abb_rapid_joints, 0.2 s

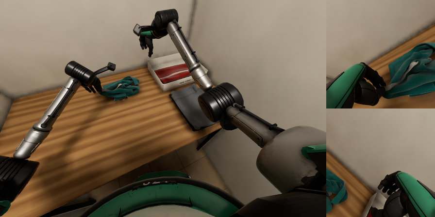R joints 64 -1 -25 64 24 -67 -1, 722 4 234, 21 11 -97, 86 44 24, 46, tips 15 16 124, 21 77 125, 4 77 125, -13 78 122, -28 80 109. L joints 35 36 -29 105 10 -89 56, 582 266 113, 7 5 -100, -87 -48 -9, 0, tips 15 -45 122, 21 -59 126, 5 -55 125, -13 -50 121, -28 -52 109. Torso joints 281. Base. Head -7 49. Camera 139 -9 526, 57 -8 -82, -12 -99 1
T_ROB_R: MoveAbsJ [64.3,-1.3,-25.4,63.8,24.2,-66.7,-0.7], vmax, fine, tool0;
T_ROB_R: g_MoveTo 45.9;
T_ROB_R: Set_thumb [14.5,16.5,124.2];
T_ROB_R: Set_index [20.9,77.5,125.2];
T_ROB_R: Set_middle [3.6,77.3,125.1];
T_ROB_R: Set_ring [-12.5,77.8,121.5];
T_ROB_R: Set_little [-27.7,79.9,109.4];
T_ROB_L: MoveAbsJ [34.6,35.6,-28.5,105.4,9.7,-89.3,56.1], vmax, fine, tool0;
T_ROB_L: g_MoveTo 0.0;
T_ROB_L: Set_thumb [15.2,-45.2,122.0];
T_ROB_L: Set_index [21.2,-58.5,126.3];
T_ROB_L: Set_middle [5.0,-55.4,125.2];
T_ROB_L: Set_ring [-12.8,-50.3,121.4];
T_ROB_L: Set_little [-28.0,-52.2,109.2];
Set_torso [281.0];
Set_base [0.0,0.0,0.0];
Set_head [-6.8,48.8];

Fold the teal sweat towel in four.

T_ROB_R: MoveAbsJ [64.1,-1.1,-25.3,64.1,24.4,-66.8,-0.8], vmax, fine, tool0;
T_ROB_R: g_MoveTo 46.2;
T_ROB_R: Set_thumb [14.6,16.9,124.2];
T_ROB_R: Set_index [20.9,77.6,125.2];
T_ROB_R: Set_middle [3.7,76.8,125.1];
T_ROB_R: Set_ring [-12.5,77.3,121.6];
T_ROB_R: Set_little [-27.6,79.3,109.4];
T_ROB_L: MoveAbsJ [34.8,35.4,-28.7,105.5,9.5,-89.6,56.2], vmax, fine, tool0;
T_ROB_L: g_MoveTo 0.1;
T_ROB_L: Set_thumb [20.4,-77.3,102.2];
T_ROB_L: Set_index [19.6,-33.5,114.2];
T_ROB_L: Set_middle [5.1,-44.1,119.7];
T_ROB_L: Set_ring [-12.8,-50.2,121.4];
T_ROB_L: Set_little [-27.9,-52.2,109.2];
Set_base [0.0,-7.5,1.5];
